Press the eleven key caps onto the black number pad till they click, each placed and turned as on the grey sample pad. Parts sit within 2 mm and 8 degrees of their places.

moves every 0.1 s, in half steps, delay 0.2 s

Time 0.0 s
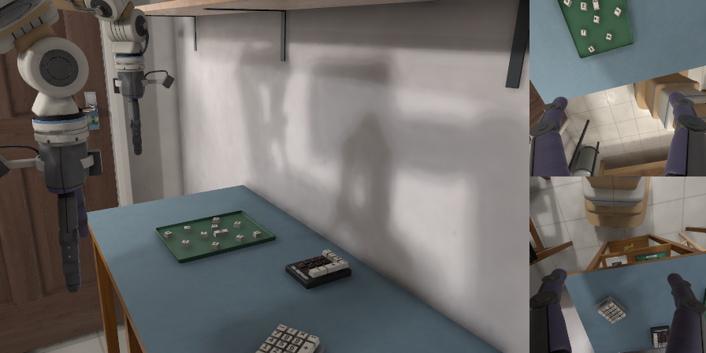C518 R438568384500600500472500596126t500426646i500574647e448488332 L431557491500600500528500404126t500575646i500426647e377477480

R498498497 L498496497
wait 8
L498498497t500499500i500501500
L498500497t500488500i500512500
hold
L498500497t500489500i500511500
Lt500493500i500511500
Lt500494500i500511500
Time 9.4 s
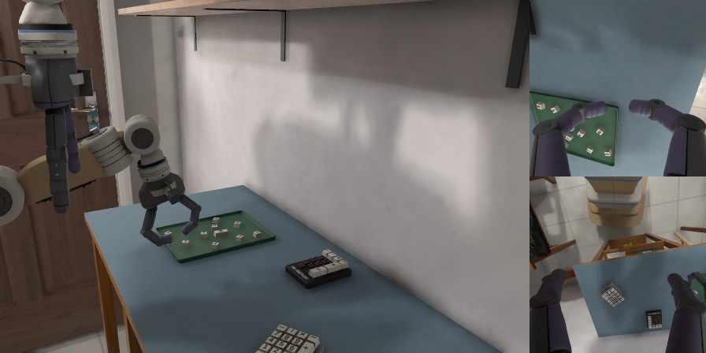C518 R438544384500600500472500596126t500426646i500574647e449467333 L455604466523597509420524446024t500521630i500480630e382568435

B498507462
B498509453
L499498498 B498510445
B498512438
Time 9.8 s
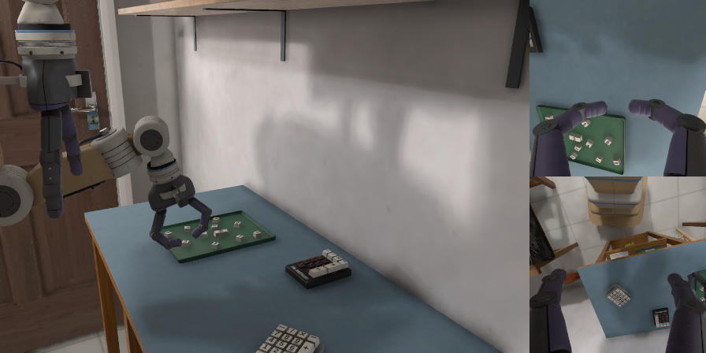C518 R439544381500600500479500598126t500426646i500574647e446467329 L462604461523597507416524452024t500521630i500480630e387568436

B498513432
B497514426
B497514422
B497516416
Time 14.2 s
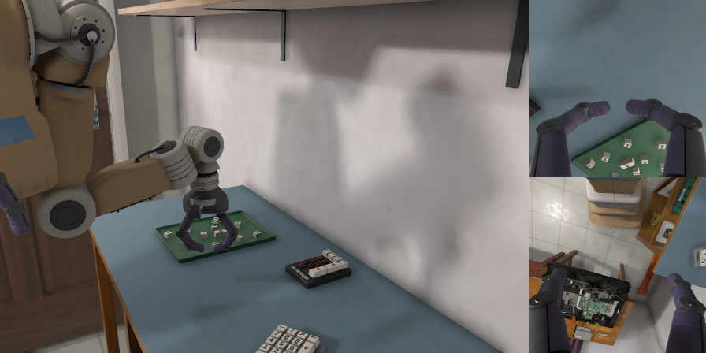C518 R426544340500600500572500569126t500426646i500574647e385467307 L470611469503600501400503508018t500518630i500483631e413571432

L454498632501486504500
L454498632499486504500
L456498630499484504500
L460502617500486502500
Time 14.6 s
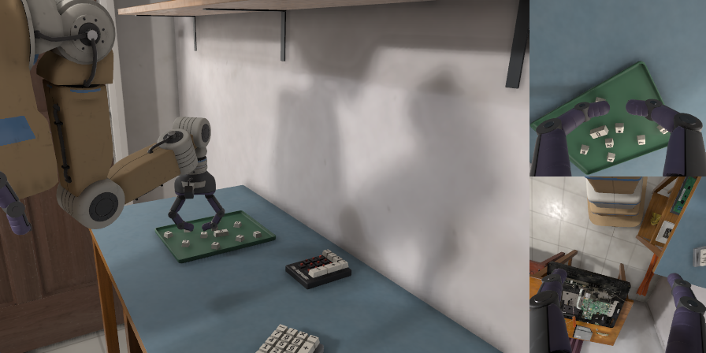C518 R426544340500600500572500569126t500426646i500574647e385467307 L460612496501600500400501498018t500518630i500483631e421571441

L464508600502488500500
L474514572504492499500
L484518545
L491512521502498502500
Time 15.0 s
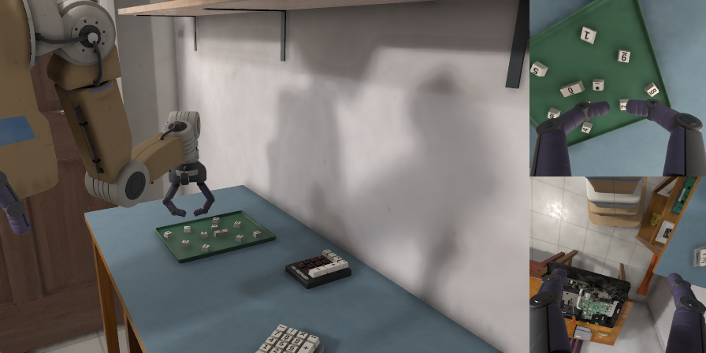C518 R426544340500600500572500569126t500426646i500574647e385467307 L452613518501600499401501488018t500518630i500483631e429568456

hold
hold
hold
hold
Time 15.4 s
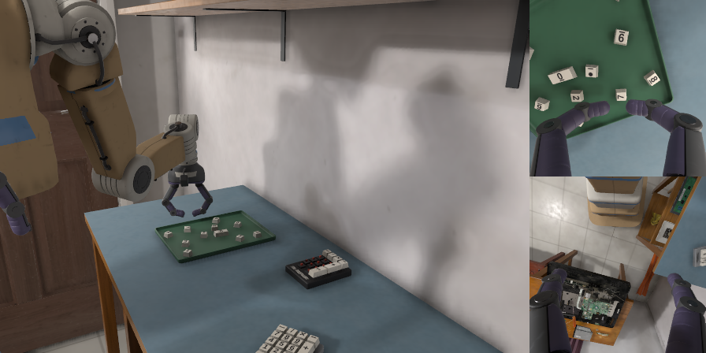C518 R426544340500600500572500569126t500426646i500574647e385467307 L451616522500600500401500487018t500518630i500483631e431566460

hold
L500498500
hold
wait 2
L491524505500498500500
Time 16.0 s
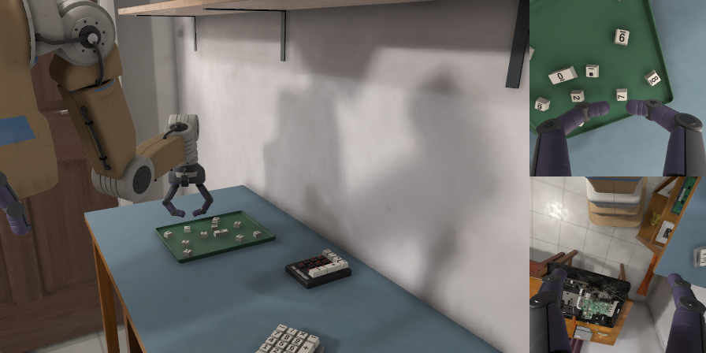C518 R426544340500600500572500569126t500426646i500574647e385467307 L451616522500600500401500487018t500518630i500483631e431566460

L486548512
L487546510
L495528505
L496512501
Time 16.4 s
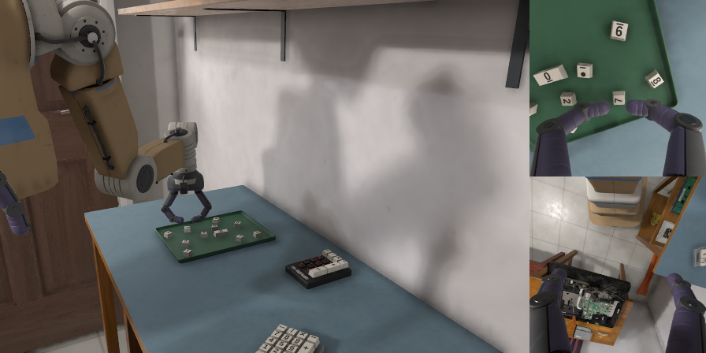C518 R426544340500600500572500569126t500426646i500574647e385467307 L450622524500600499401500486018t500518630i500483631e432566460

L496504499t500495500i500505500
hold
L498498500i500505500
Lt500497500i500505500
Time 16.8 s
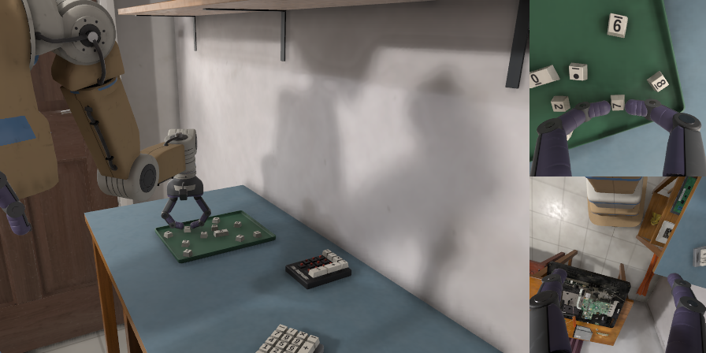C518 R426544340500600500572500569126t500426646i500574647e385467307 L450625524500600500401500486013t500515630i500485631e434566459

Lt500500499i500502499
Lt500498498i500505497
hold
Lt500496498i500506497
Lt500495498i500507497
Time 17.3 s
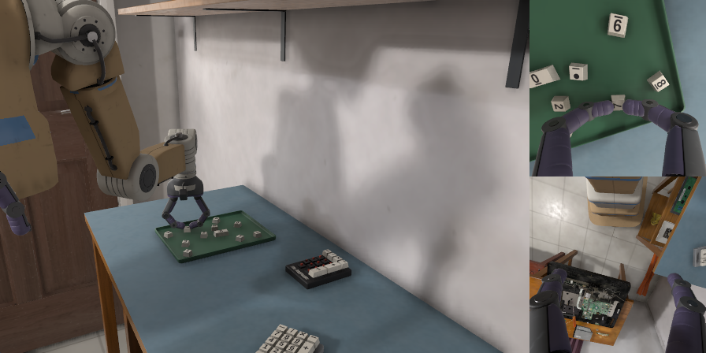C518 R426544340500600500572500569126t500426646i500574647e385467307 L450625524500600500401500486009t500514630i500488631e434566459

Li500508496
Lt500494497
L500494498i500510495
L511474492500498500500
L526452484500496500500t500493496i500511494
L556446468500492498500t500492495i500512493
L584456454500490498500
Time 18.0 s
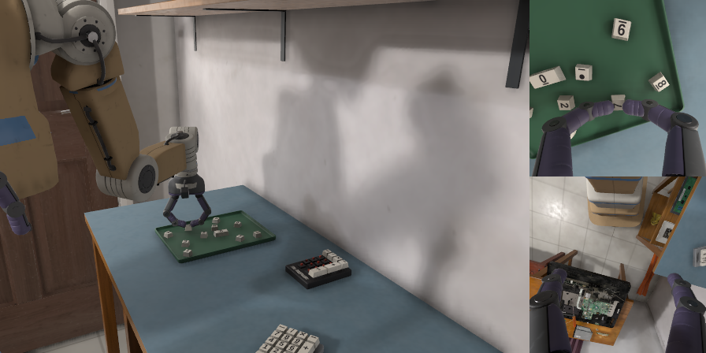C518 R426544340500600500572500569126t500426646i500574647e385467307 L451622523500600500401500485009t500514630i500488631e433566459

L611474440500486500500
L626486432498484500500
L631494429498484498500
L631494429500484498500
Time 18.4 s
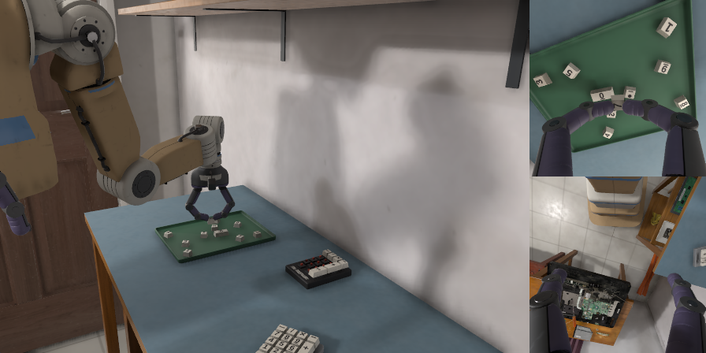C518 R426544340500600500572500569126t500426646i500574647e385467307 L470615513499600501403499477009t500514630i500488631e434567458

L631496429500484498500
L631496427499484496500
L633496429499484496500
L629494429500484498500
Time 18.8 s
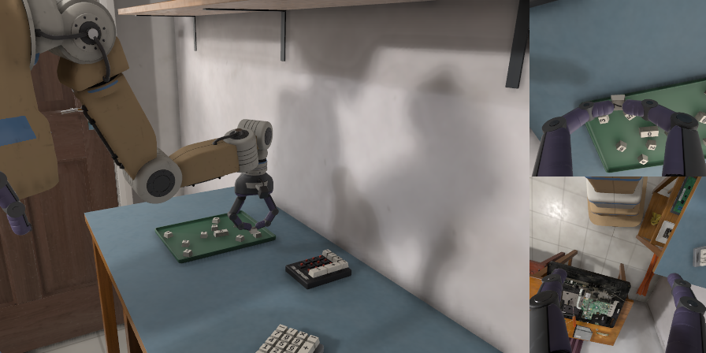C518 R426544340500600500572500569126t500426646i500574647e385467307 L497615499499600501406499466009t500514630i500488631e445565457

L620494434500484498500
L605494445499486496500
L573496461499490496500
L545496475
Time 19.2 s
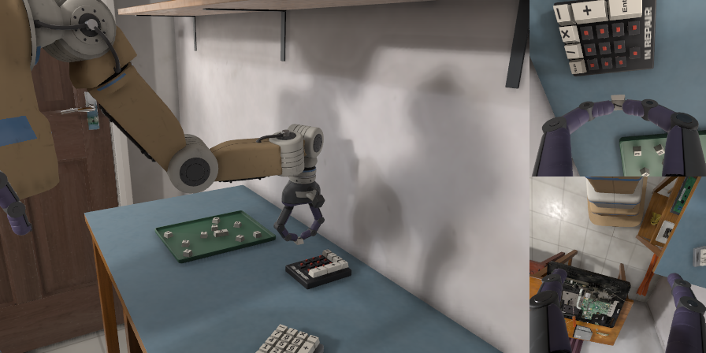C518 R426544340500600500572500569126t500426646i500574647e385467307 L523615485499600501410499456009t500514630i500488631e464558453

L520496487
hold
hold
hold
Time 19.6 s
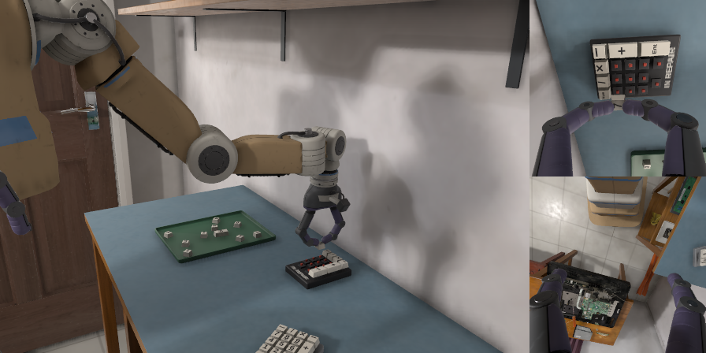C518 R426544340500600500572500569126t500426646i500574647e385467306 L532615480499600500412500453009t500514630i500488631e473553450

hold
hold
hold
L496494499
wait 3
L498508498498498500500
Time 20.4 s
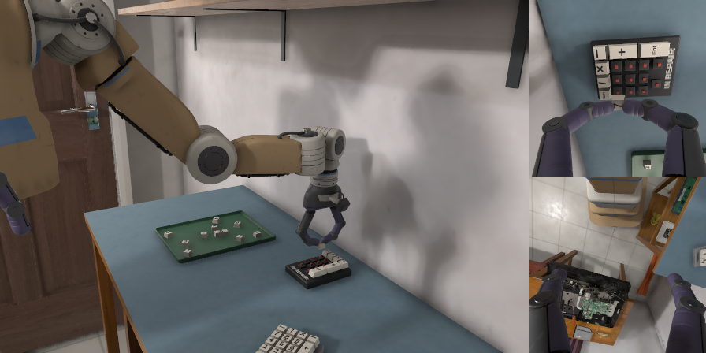C518 R426544340500600500572500569126t500426646i500574647e385467306 L532615480500600500412500453009t500514630i500488631e473553450

L499520496
L499522496
L498514498
L496506501
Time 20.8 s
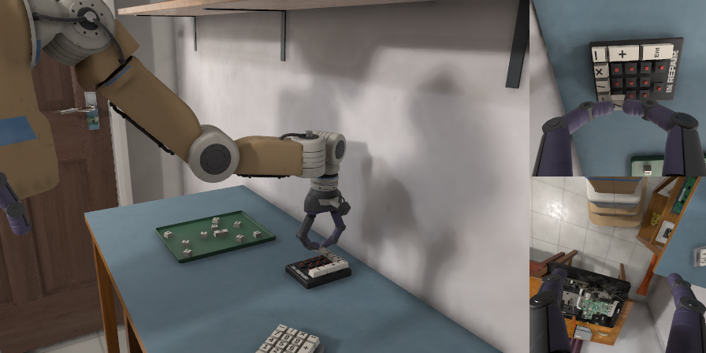C518 R426544340500600500572500569126t500426646i500574647e385467306 L532618480500600499412499452009t500514630i500488631e474552449

L496504501t500494497i500510495
Lt500498499i500503498
Lt500501500i500499500
Lt500503500i500496500
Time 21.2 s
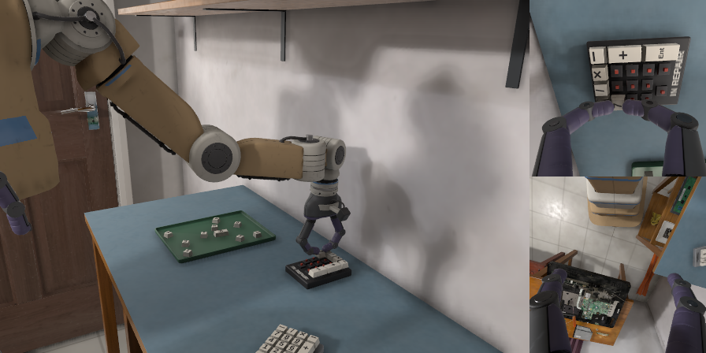C518 R426544340500600500572500569126t500426646i500574647e385467306 L532620480500600499412500452009t500514630i500488631e474552449

Lt500505500i500495500
Lt500504500
Lt500502500
hold
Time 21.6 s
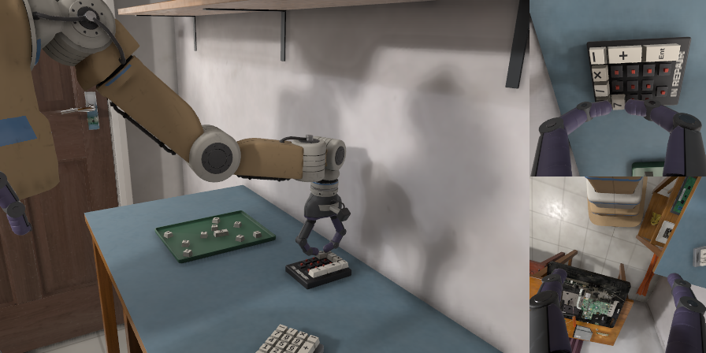C518 R426544340500600500572500569126t500426646i500574647e385467306 L532620480500600500412500452016t500517630i500485631e474552448

Lt500498499i500501499
L496490499t500495498i500504498
L494486499t500494498i500508497
Lt500493497i500510495
Lt500497501i500503501
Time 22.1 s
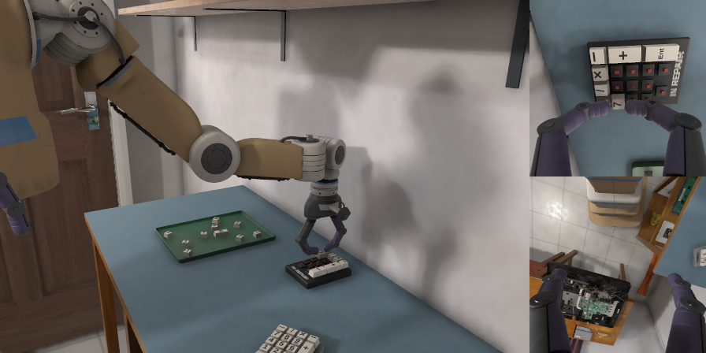C518 R426544340500600500572500569126t500426646i500574647e385467307 L532619480500600500412500452013t500515629i500485630e474552448

Li500502503
Lt500499502i500501503
Lt500497501i500503501
Lt500496500i500505500
Lt500496500
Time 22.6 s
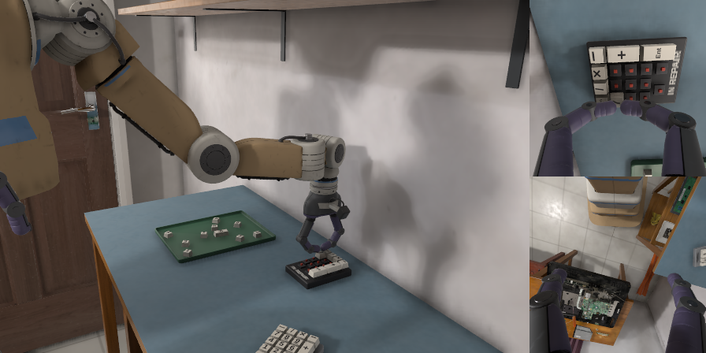C518 R426544340500600500572500569126t500426646i500574647e385467307 L532619480500600500412500452003t500511630i500491630e474553449

Lt500500499i500501499
L496502501t500498499i500503498
L496508501i500504498
L498512500
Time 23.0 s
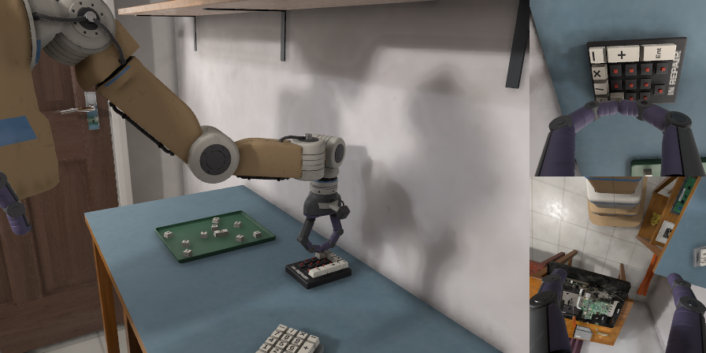C518 R426544340500600500572500569126t500426646i500574647e385467306 L532619480500600500412500452000t500508630i500494631e474553449

L498512498t500498499
L496512499t500496498i500506497
Lt500493497i500510495
Lt500493497i500510495
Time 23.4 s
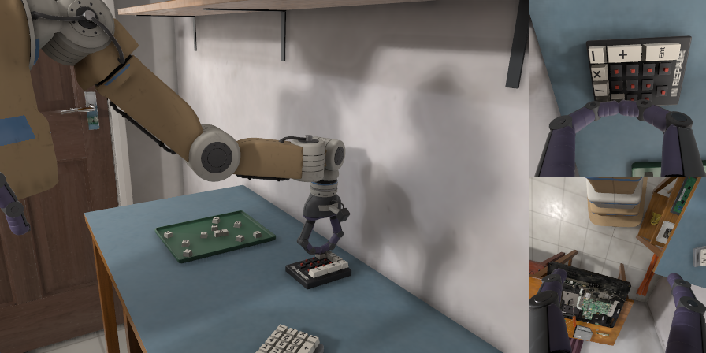C518 R426544340500600500572500569126t500426646i500574647e385467307 L532621480500600500412500452000t500508629i500495630e475552449

hold
L496506499
L496490499t500497499i500506498
L494476499500498500500t500503501i500497501
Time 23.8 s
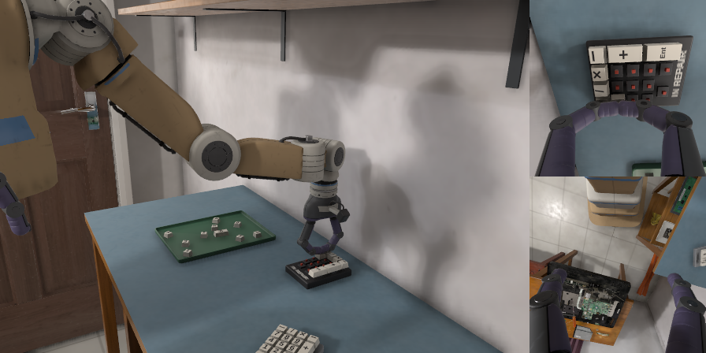C518 R426544340500600500572500569126t500426646i500574647e385467307 L532621480500600500412500452000t500507628i500496629e475552449

L482468503500492500500t500510501i500488501
L465470509500484500500t500510501i500488501
L437476523500468500500
L412482533500452500500
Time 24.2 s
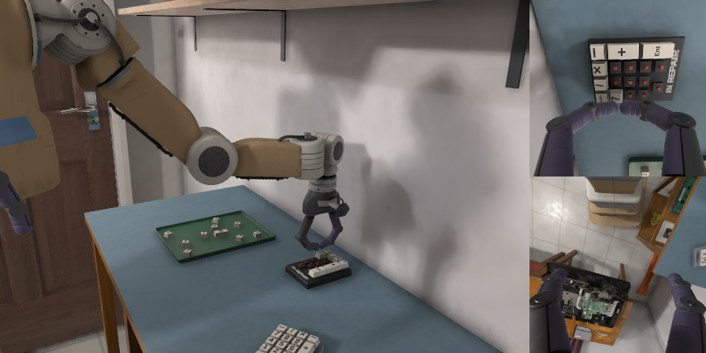C518 R426544340500600500572500569126t500426646i500574647e385467307 L530617480500600500414500449007t500513630i500490630e473553449

L389490542500438500500
L374494548500428502500
L368496551500426502500
L366498551498424502500e407512545
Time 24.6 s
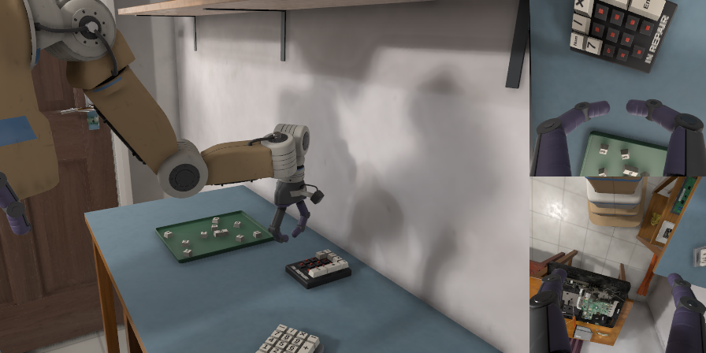C518 R426544340500600500572500569126t500426646i500574647e385467307 L512614487501600500437501422018t500518630i500483631e459561454

L368498551498424502500e412506537
L368498551498424502500e412506523
L366498551498424502500e416506504
L368500551500426502500e429504496
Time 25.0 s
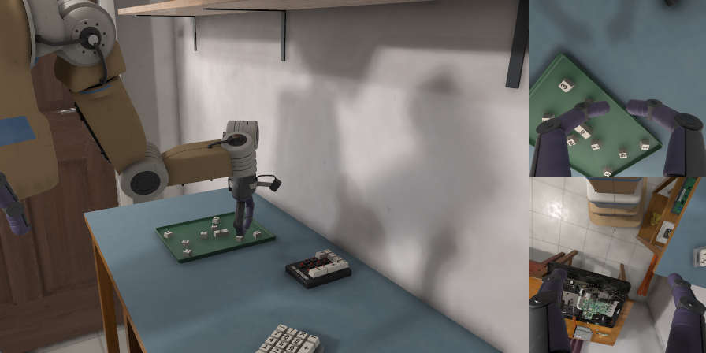C518 R426544340500600500572500569126t500426646i500574647e385467307 L485614498501600500486500401018t500518630i500483631e439564462

L366500551500426502500e438502491
L370500549500428502500e449500493
L381506545500432502500e463498497
L394510539500440502500e481502495
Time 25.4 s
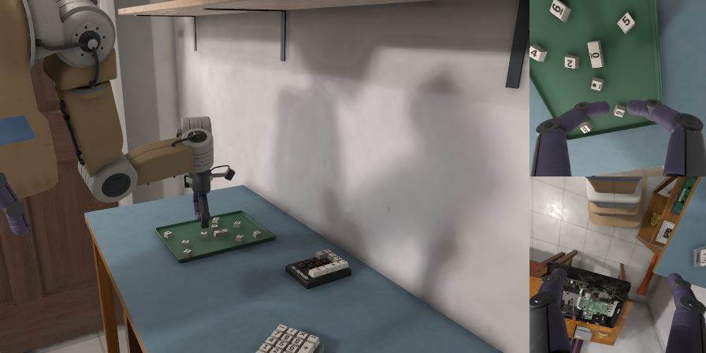C518 R426544340500600500572500569126t500426646i500574647e385467307 L459614508501600500537499407018t500518630i500483631e423566461

L425516527500458502500e499504492
L454518517500476502500e509504495
L479514507500488502500e510502499
L492504503e506500499
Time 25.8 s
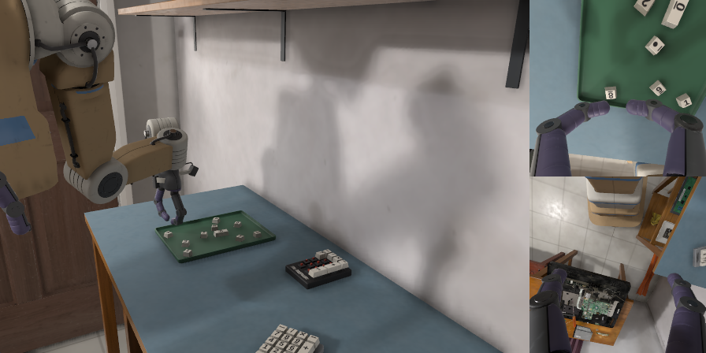C518 R426544340500600500572500569126t500426646i500574647e385467307 L440617515501600500569499427018t500518630i500483631e418566459

hold
hold
hold
hold
L498498500
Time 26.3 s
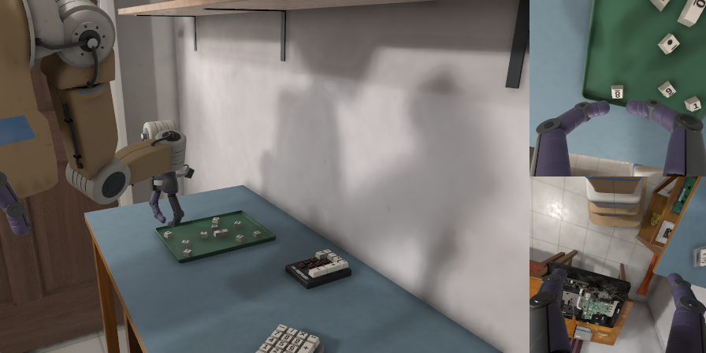C518 R426544340500600500572500569126t500426646i500574647e385467307 L438618516500600500571500429018t500518630i500483631e419566459

L498498502
hold
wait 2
L500514498
L502530498
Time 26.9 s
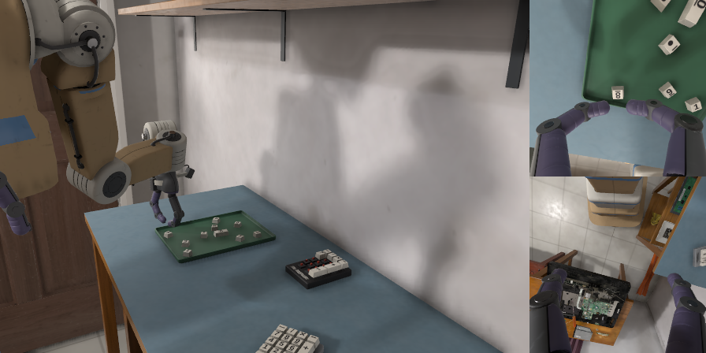C518 R426544340500600500572500569126t500426646i500574647e385467307 L438618516500600500571500429018t500518630i500483631e419566459

L502532498
L500522500
L498512500
Lt500494500i500505500
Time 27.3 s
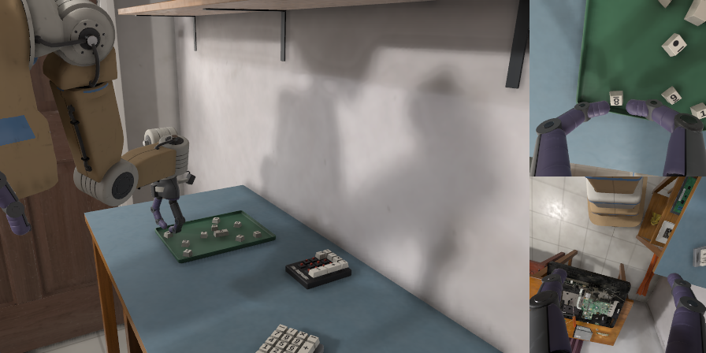C518 R426544340500600500572500569126t500426646i500574647e385467307 L439623516500600499571499429018t500518630i500483631e424567458

L498498500
Li500505500
Lt500499500i500505500
Lt500500498i500504497
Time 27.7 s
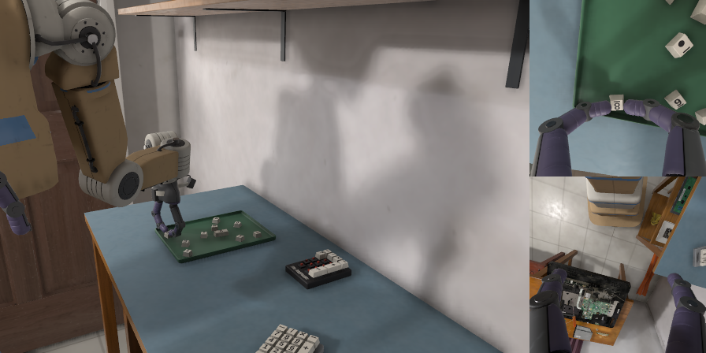C518 R426544340500600500572500569126t500426646i500574647e385467307 L439625516500600500571500429011t500514630i500486631e426567457

Lt500498498i500506497
Lt500496498i500506497
hold
Lt500495498i500507497
Lt500495497i500508496
Lt500494497
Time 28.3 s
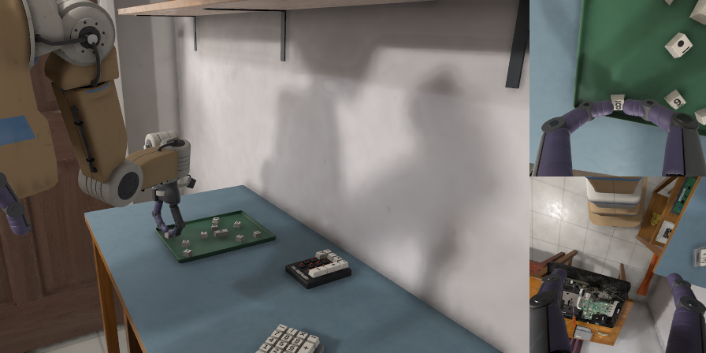C518 R426544340500600500572500569126t500426646i500574647e385467307 L439625516500600500571500429009t500514630i500488631e426567457

L498494500i500509495
L506474497500508500500
L517452492500522500500t500493496i500511494
L538446481500542500500
L559454471500562500500
L576472465498580500500
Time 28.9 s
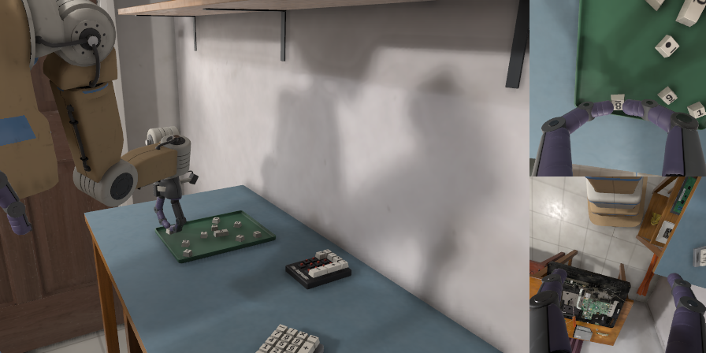C518 R426544340500600500572500569126t500426646i500574647e385467307 L441621515500600500566500425009t500514630i500488631e422567458

L586486464498590498500
L589494461498596498500
L591496461500596498500
L591496461500598498500
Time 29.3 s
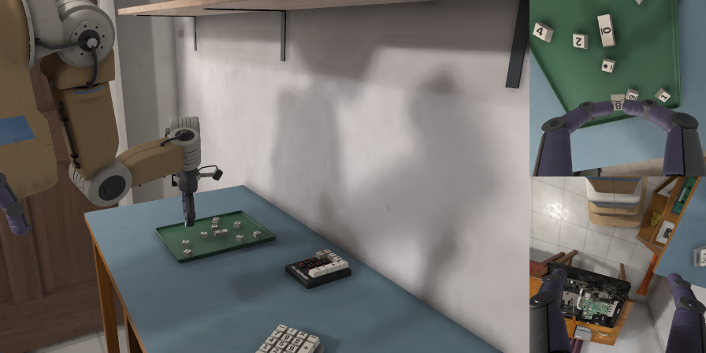C518 R426544340500600500572500569126t500426646i500574647e385467307 L456615509499600500519500402009t500514630i500488631e421567458

L589496461498596498500
L589496461498596498500
L589496461500594498500
L591498459500596498500
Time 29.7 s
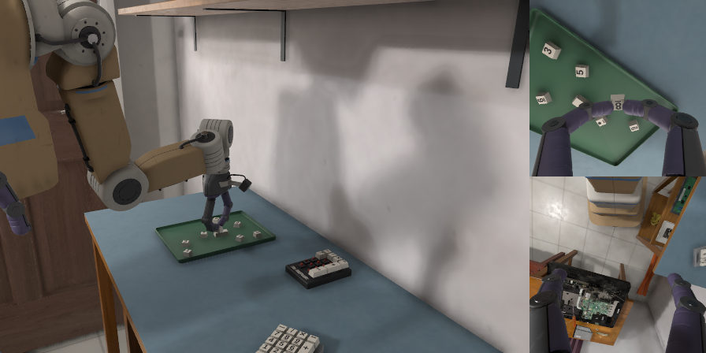C518 R426544340500600500572500569126t500426646i500574647e385467307 L475614501499600500452500412009t500514630i500488631e431568455

L589496461500594498500
L587496461500594498500
L589496461500596498500
L589496459498596498500
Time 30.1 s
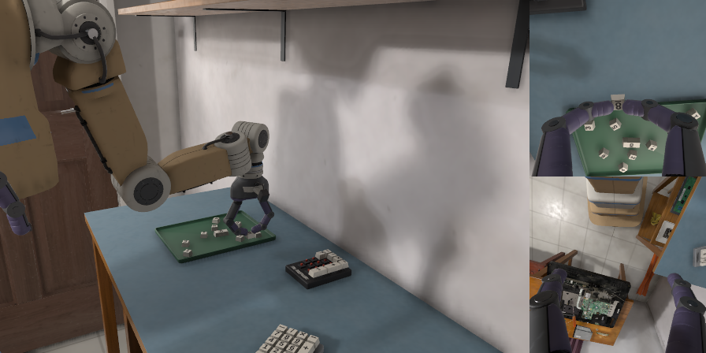C518 R426544340500600500572500569126t500426646i500574647e385467307 L494615493499600500407499462009t500514630i500488631e442567453

L591496459498596498500
L589496459500594498500
L587496461500594498500
L580496464500586498500
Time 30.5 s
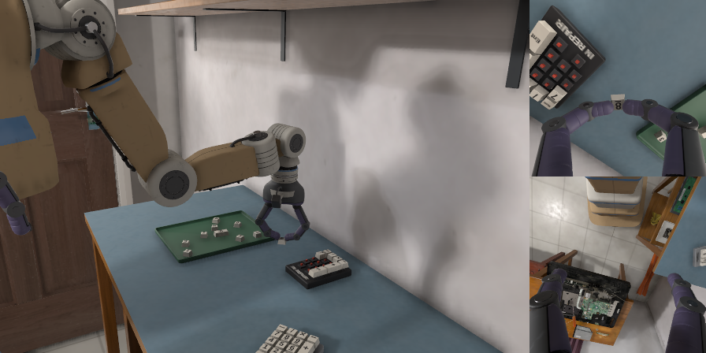C518 R426544340500600500572500569126t500426646i500574647e385467307 L513615485499600500404499529009t500514630i500488631e455564450

L568498470498574498500
L550500479498554498500
L529500488499532496500
L509498495499516496500
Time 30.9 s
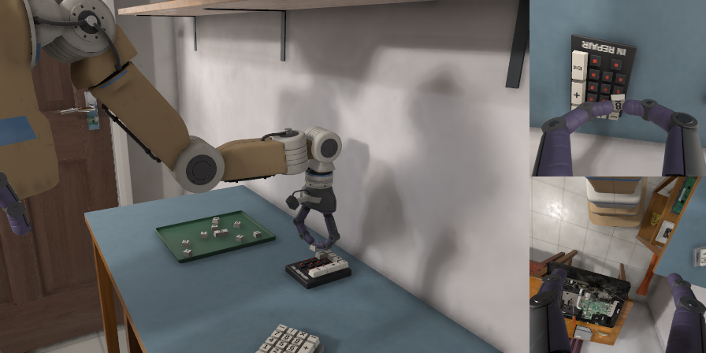C518 R426544340500600500572500569126t500426646i500574647e385467306 L530615477499600500439499579009t500514630i500488631e468557450

hold
L496496499
hold
hold
